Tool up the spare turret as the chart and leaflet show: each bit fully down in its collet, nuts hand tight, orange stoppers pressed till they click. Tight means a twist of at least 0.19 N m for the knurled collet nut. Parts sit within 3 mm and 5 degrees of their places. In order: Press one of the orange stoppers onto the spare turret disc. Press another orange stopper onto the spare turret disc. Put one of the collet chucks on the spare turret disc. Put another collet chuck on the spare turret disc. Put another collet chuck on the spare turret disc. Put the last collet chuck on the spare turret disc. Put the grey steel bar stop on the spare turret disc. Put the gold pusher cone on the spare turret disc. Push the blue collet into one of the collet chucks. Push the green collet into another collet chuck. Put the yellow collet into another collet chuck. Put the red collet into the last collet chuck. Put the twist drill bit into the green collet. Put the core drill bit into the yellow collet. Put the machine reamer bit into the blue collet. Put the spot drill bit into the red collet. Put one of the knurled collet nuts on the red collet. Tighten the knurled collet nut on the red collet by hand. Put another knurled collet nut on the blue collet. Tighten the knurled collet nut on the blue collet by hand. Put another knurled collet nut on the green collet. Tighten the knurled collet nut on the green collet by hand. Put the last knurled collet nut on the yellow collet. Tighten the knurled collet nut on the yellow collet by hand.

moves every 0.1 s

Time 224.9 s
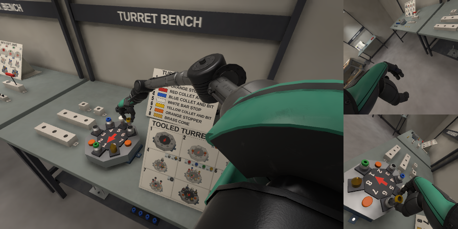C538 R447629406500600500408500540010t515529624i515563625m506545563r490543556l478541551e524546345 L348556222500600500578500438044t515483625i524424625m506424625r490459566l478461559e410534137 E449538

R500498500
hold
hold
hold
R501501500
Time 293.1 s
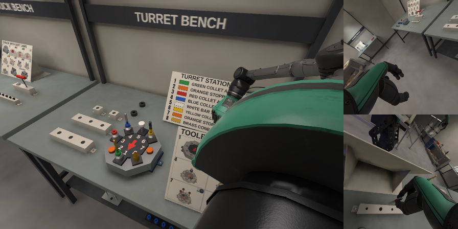C538 R550615376500600500426500432000t515536624i516553625m506544565r490541557l478541552e584529325 L348556222500600500578500438044t515483625i524424625m506424625r490459566l478461559e410533137 E449538

R454465508500513500500e503499497
R453466508500512500500
R452467508500510501500m500501499r499502499
R452469507500510501500
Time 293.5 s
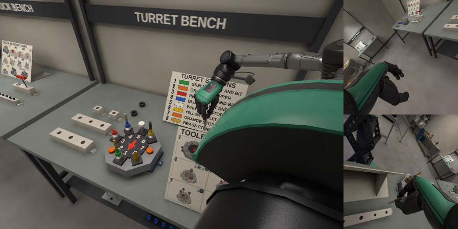C538 R531601379500600500416500445000t515535624i516553625m506545564r490542556l478542551e584529325 L348556222500600500578500438044t515483625i524424625m506424625r490459566l478461559e410533137 E449538

R450471508500511501500
R449474509500511500500
R446479509500511500500
R444484509500512500500
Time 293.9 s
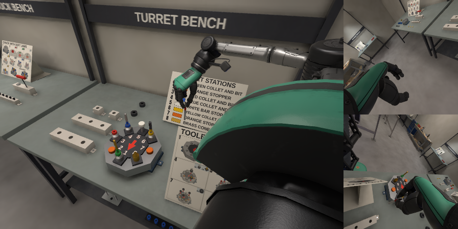C538 R509590382500600500409500459000t515535624i516553625m506546563r490543556l478542551e579532330 L348556222500600500578500438044t515483625i524424625m506424625r490459566l478461559e410533137 E449538

R443491509501512501500
R443497510501512501500
R443504509501512500500
R444510509500512500500
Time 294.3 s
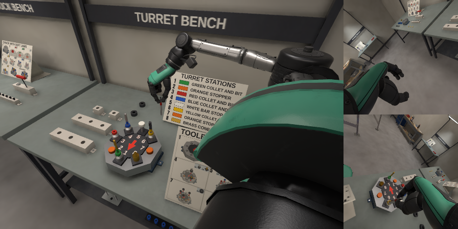C538 R485588386500600500403500475000t515535624i516553625m506546563r490543556l478542551e567539338 L348556222500600500578500438044t515483625i524424625m506424625r490459566l478461559e410533137 E449538

R445515509501511501500
R446520509501511501500
R447523509501511500500
R448525509501512500500e459512509
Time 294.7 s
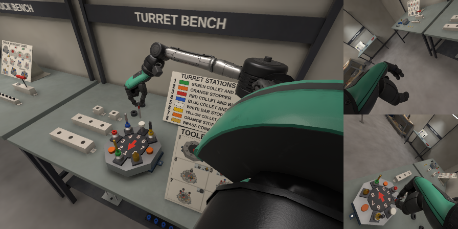C538 R465594389500600499401500489000t515535624i516553625m506546563r490543556l478542551e551546343 L348556222500600500578500438044t515483625i524424625m506424625r490459566l478461559e410533137 E449538

R449526508501514500500
R450527508502515500500
R451529508502513500500
R455529508502509500500
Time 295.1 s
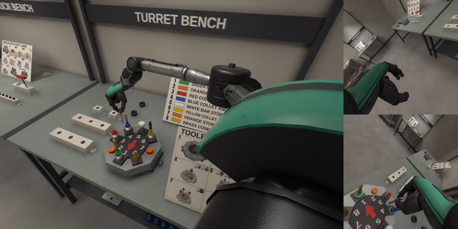C538 R441606393500600499401500511000t515535624i516553625m506546563r490543556l478542551e533551345 L348556222500600500578500438044t515483625i524424625m506424625r490459566l478461559e410533137 E449538

R466527506501505500500
R479523504
R491515502
hold
